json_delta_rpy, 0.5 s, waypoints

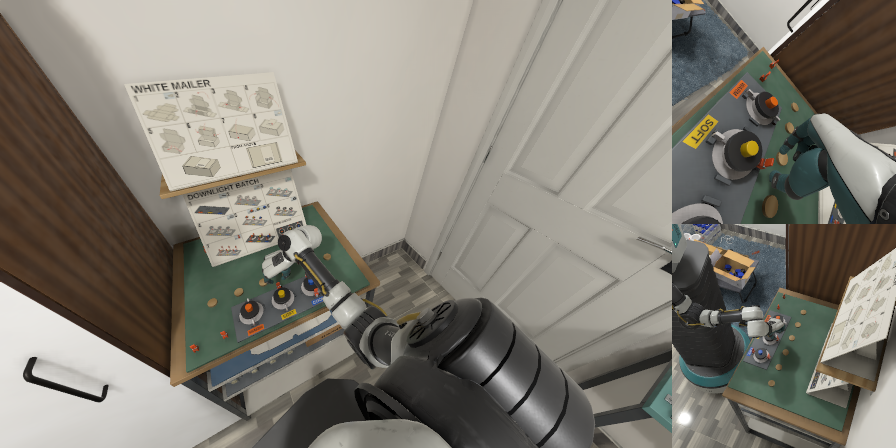R 521 -217 87, 24 -3 -97, 32 95 5, 14, tips 15 26 124, 15 67 125, 6 43 74, -10 41 64, -21 39 59. Base. Head -43 42. Camera 53 -61 753, 54 -50 -67, -68 -73 0

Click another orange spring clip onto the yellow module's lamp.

{"arm": {"position": {"x": -6.9, "y": -4.0, "z": 8.8}, "rotation": {"roll": 2.0, "pitch": 13.6, "yaw": -7.6}, "thumb": {"thumb_x": 0.1, "thumb_y": -0.3, "thumb_z": 0.0}, "index": {"index_x": 0.4, "index_y": 0.1, "index_z": 0.4}, "middle": {"middle_x": 0.0, "middle_y": 0.0, "middle_z": 0.8}, "ring": {"ring_x": 0.0, "ring_y": 0.0, "ring_z": 2.3}, "little": {"little_x": 0.1, "little_y": 0.0, "little_z": 0.4}}, "base": {"forward": -0.2, "left": 0.1, "turn_left": 0.0}}
